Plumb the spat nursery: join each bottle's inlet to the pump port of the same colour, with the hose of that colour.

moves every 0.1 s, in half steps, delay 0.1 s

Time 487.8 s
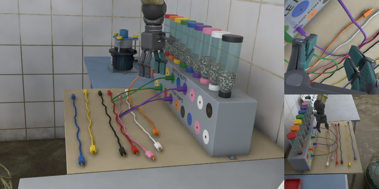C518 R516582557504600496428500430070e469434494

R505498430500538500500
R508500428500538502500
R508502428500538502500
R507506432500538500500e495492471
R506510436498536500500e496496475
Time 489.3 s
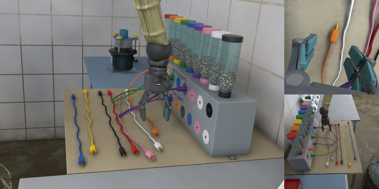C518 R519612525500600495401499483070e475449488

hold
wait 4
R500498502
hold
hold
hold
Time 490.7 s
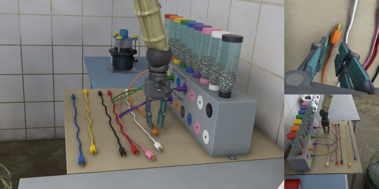C518 R520617525501600494401500484028e476453490

R498524500
R498516500
hold
R500500502
R500500502500500500487
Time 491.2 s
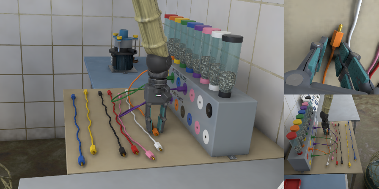C518 R520622525501600494401500484028e478458491

hold
hold
hold
R498496500
R498480500500500500497
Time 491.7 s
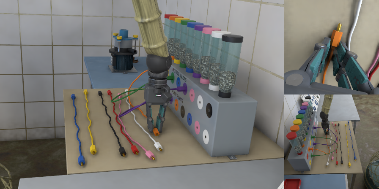C518 R520622525501600494401500484017e478458491

R496460499
R470444497500492500500
R438440492500484500491e477428490
R419444489500480500491e474424498
R407454487500476500491e472426512
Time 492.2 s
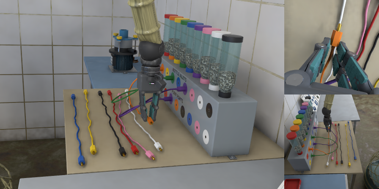C518 R512609524502600494403500477017e474446490

R403458488500472502500
R401460486500470502500
R401460488500470502500e464432549
R402460492498470502500e459438562
R415466500498472502500e460448572
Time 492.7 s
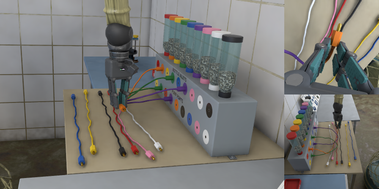C518 R485598520503600496412501452016e465426499

R426476506498474502500e463462579
R434482509500476502500e460472597
R441488515500478500500e455484624
R447494524500478500500e449496636
R451498528500476500500
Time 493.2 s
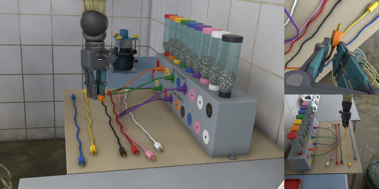C518 R467593523504600496426500433016e453416527

R453500539500472502500
R461500552500468502500
R480500562500464500500e468500547
R504500563500464500500e494494499
R527500557500464500500e532490438
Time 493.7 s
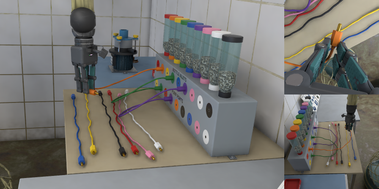C518 R458592536505600497449500414016e439417555

R545502546502466500500e563494389
R559502536502468500500e575506366
R574502532502466500500e573520362
R582502530502464500500e569534365
R587504526502462500500e562548370
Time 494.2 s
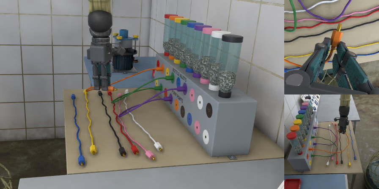C518 R473593548505600498479499402016e455418527

R593504523502462500500e553556387
R600504522500462498500e546562402
R604504523500464498500
R602506523502468498500
R601508525502474498500
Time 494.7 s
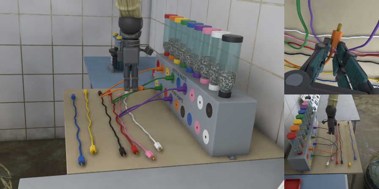C518 R499594554505600500513499401016e469434496

R599512524500484498500e526566480
R586532520500492498500
R559566512500496498500
R535582508
R519568505e515560521
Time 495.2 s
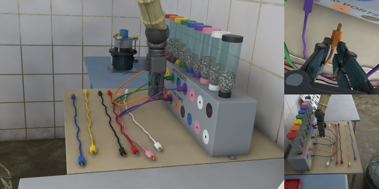C518 R521605558504600501524500403016e476453491

R510542504
R502518502
hold
hold
R498500502
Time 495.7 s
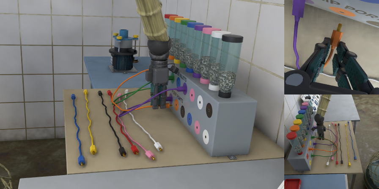C518 R524612558505600501524500403016e478462494

hold
R500500500
R504500503
R507498505
R511498508500502500500
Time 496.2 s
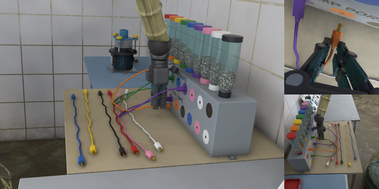C518 R524613559505600501524500403016e478462495

R511498508
R511498506
R511498506
R510500504
R510500504
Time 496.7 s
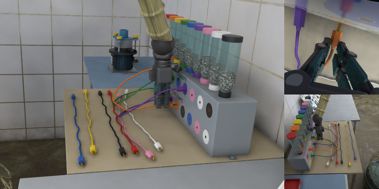C518 R527612560505600501523500403016e479464495

R512500502501500496500
R512500502
R513500504501500494500
R517500505501500494500
R521498506503500492500
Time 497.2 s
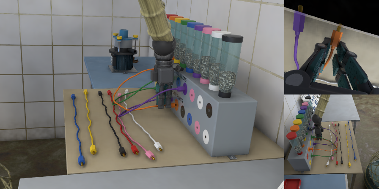C518 R529613561508600501523499403016e479464497

R519498505503500492500
R525496506
R529496507
R530496505
R528496505
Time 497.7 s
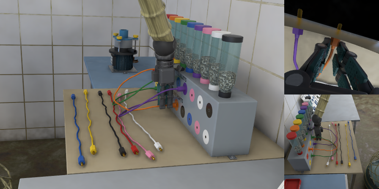C518 R531613561509600502523500403016e479465497

hold
hold
R513498504e500496502
R508498503
R504498503
R504498503501500494513
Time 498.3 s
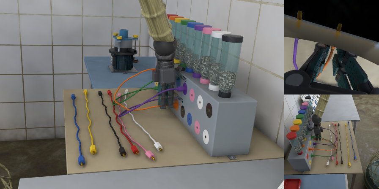C518 R531613561509600502523500403016e479465497

R504498503501500496500
hold
hold
R496496499
R490480496
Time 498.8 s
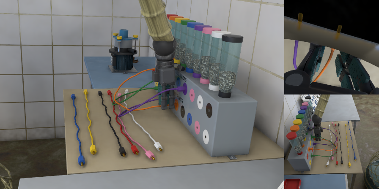C518 R532613562511599502523500403030e479464498

R485460495
R471432493e485436479
R459416489e478420472
R460410481500506500500e475416469
R468416472500514502500e473422467
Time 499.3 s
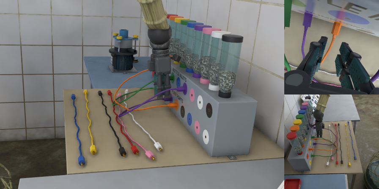C518 R526600560512599503523500403030e475450494

R480428460500524502500e474432463
R490444450499534504500
R492464436499538504500
R490480423500538502500
R489494417500538502500e484476459
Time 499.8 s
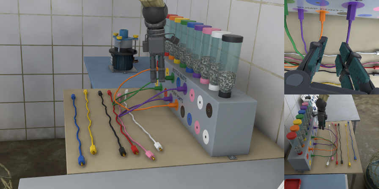C518 R520582548511599500499500400030e469433485

R489504417500536502540
R489516417502536502500
R491522419502538502500
R489532421499538504500e500504478
R490536425500536502500e503510480
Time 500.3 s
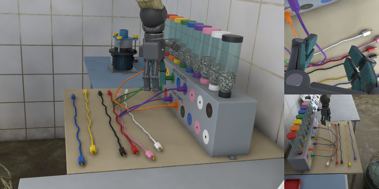C518 R518585525509600498464502407069e465428476

R490538425500536502500e505512483
R488538423500538502500e505512485
R490538425500538502500e505514485
R490538425500538502500e505518483
R490538425500536502500e506520479
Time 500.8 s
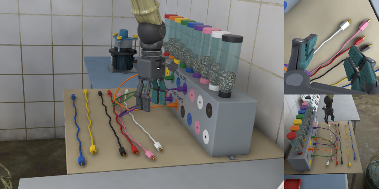C518 R515595504506600496434501425070e466432470

R490538425500536502500e506522477
R491542432500536500500e507526481
R491544442500532500500
R494544463500520500500
R497542481
